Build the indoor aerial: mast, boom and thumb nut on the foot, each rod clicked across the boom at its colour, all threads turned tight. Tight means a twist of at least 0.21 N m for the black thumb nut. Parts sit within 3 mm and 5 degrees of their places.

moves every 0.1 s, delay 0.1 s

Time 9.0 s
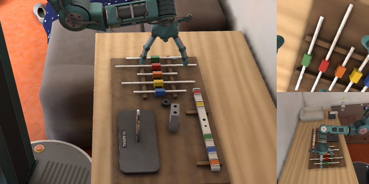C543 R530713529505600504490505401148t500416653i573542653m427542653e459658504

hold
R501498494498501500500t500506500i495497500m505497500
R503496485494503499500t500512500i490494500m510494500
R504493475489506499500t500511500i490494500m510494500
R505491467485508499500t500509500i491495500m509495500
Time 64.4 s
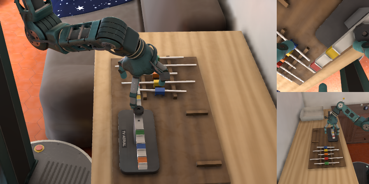C543 R509696466503599516404507473114t500434653i556532652m443533653e441664487

R515501482i502501500
R506501479i505503500
R496499480i505503500
R489499484i506503500
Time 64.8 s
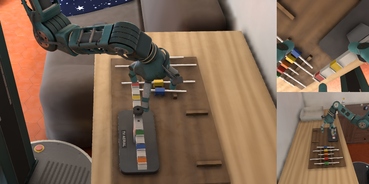C543 R516696460503599515404507472112t500434653i553531653m443533653e446662483

R485500491i504503499
R482501497
R481501503i503502499
R483500509
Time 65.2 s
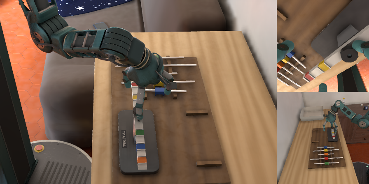C543 R511696456504599515405508471117t500434653i559534652m443533653e444662482

R489499514i499499500
R495500517i497499501
R503500518
R509500517i496498501
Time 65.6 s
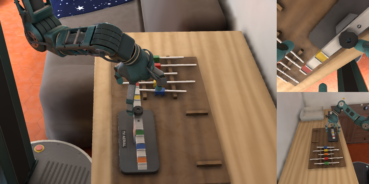C543 R506696460504599515404508472118t500434653i561535652m443533653e439664486

R516500511i494497501
R521500505i493496501
R524500497
R522501489i499500500
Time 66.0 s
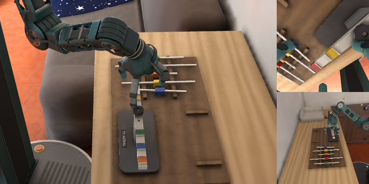C543 R509696466503599515404507473114t500434653i555532653m443533653e441664487

R515501483i502501500
R506501479i505503499
R496500481i505503499
R490499484i506503499
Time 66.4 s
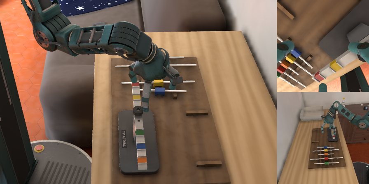C543 R516696460503599515404507472112t500434653i552530653m443533653e446662483

R492499491i505503499
Ri505503499
hold
Ri502501500
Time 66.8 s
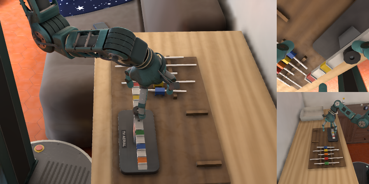C543 R513696456503599516405508471116t500434653i558533652m443533653e446661481

R499500500i500500501
R493500500i499499501
R486500499
R483500503i498499500
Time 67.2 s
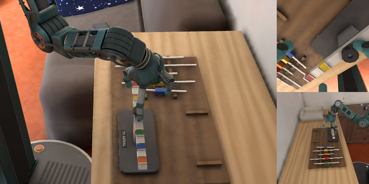C543 R511696456503599515404508472117t500434653i560534652m443533653e445662482

R484500508i498499500
R489500514i497498500
R495500517i497498500
R503500519i496498500
